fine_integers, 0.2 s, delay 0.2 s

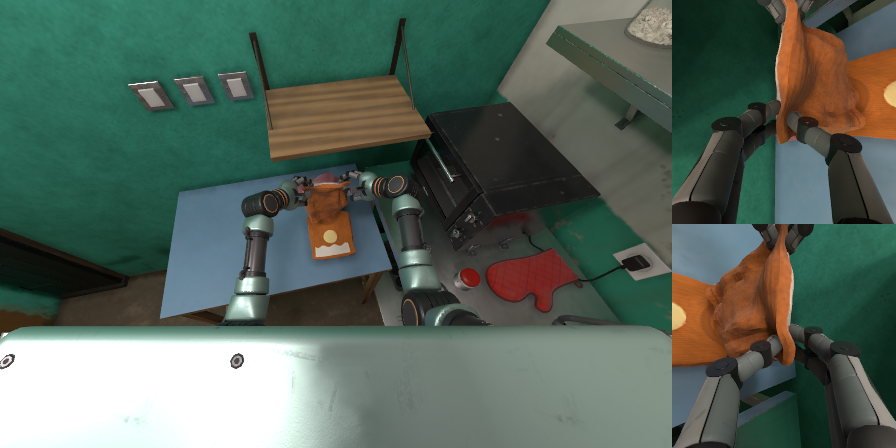R 632 -32 251, 54 63 -57, 66 10 74, 3, tips 0 -10 145, 12 11 148, -12 10 148. L 614 96 252, 71 -40 -58, -66 -10 -74, 3, tips 0 11 146, 12 -9 149, -12 -10 148. Base. Head 0 60. Camera 121 0 870, 50 0 -87, 0 -100 0
63184,-3232,25124,14647,22425,13992,292,0,-960,14514,1151,1051,14771,-1152,1033,14754,61395,9595,25215,-17352,18918,-12595,322,0,1089,14606,1151,-923,14880,-1152,-962,14784,0,0,0,-14,10484

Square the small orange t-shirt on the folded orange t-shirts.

65735,-2890,26962,13859,21778,14454,0,0,1428,13175,1151,-1065,13746,-1152,-1069,13737,63920,9991,27018,-16431,18437,-12933,0,0,-1623,13084,1151,1479,13630,-1152,1245,13677,3,1,-1,-26,10488
